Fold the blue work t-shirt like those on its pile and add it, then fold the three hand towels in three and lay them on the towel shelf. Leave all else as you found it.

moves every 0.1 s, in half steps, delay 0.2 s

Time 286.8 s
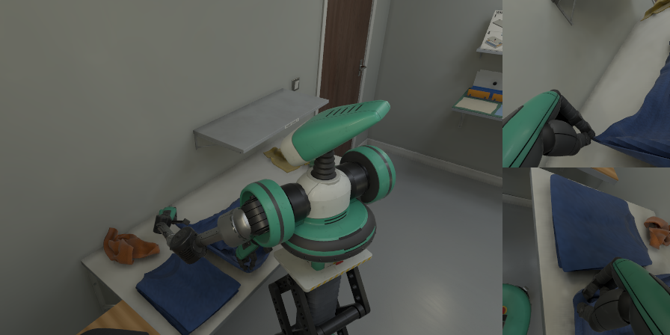C533 R491777497514599503402514483000t514540623i517553625m507545563r490543556l478541551e589740523 L404776570498591541503541409000t508455623i517452625m507455563r490457556l478458551e444711463

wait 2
R502514500 L500512498
R502526500 L498524498
R502538498 L496536498
R502542498 L494538499
R502540500 L494538499
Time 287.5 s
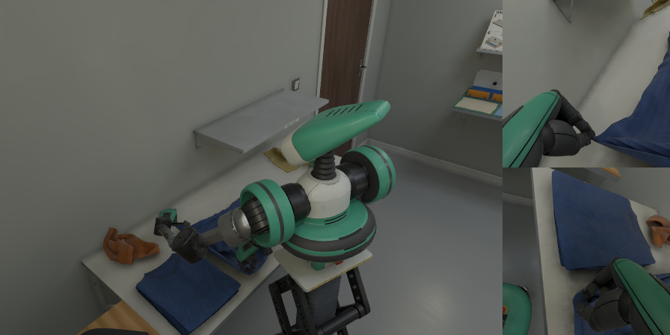C533 R491780497514599503402514483000t514540623i517553625m507545563r490543556l478541551e589740523 L404779570498591541503541409000t508455623i517452625m507455563r490457556l478458551e445712464

R502532500 L496530500
R502518498 L498518500
R502508498
hold
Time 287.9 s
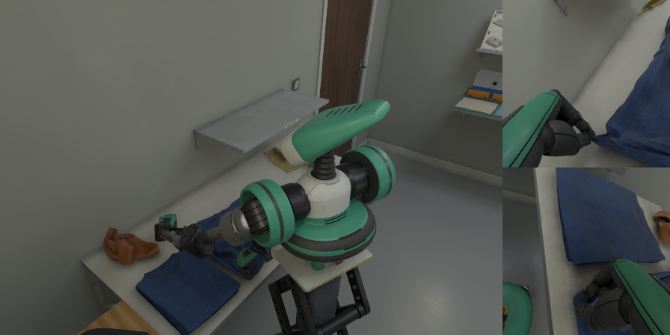C533 R492788497514599503402514483000t514540623i517553625m507545563r490543556l478541551e590740522 L403787570499591541503541409000t508455623i517452625m507455563r490457556l478458551e450715471

hold
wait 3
Rt502512496i502488495m500500502r500500501l500500501 Lt508486495i502513494m500500501r500500501l500500501
Rt501497500i500503499m500500504r500499504 Lt508505500i500495500m500502504r500502504l500500503
Rt501483501i499517501m500500507r500498508l500499505 Lt507522501i497477502m500501509r500503508l501502504
